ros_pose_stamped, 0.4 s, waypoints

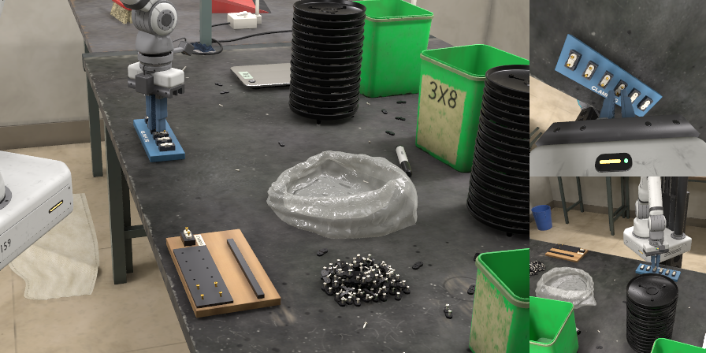R 260 366 807, 0 0 -100, 96 -27 0, 10. Camera 919 -1003 1385, -27 87 -42, 95 31 3
pose: {position: {x: 0.2602, y: 0.3660, z: 0.8071}, orientation: {x: 0.798, y: 0.603, z: -0.003, w: 0.001}}
gripper: {position: 0.0101}

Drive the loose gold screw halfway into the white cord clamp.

pose: {position: {x: 0.2591, y: 0.3680, z: 0.8068}, orientation: {x: 0.657, y: 0.754, z: -0.003, w: 0.002}}
gripper: {position: 0.0097}
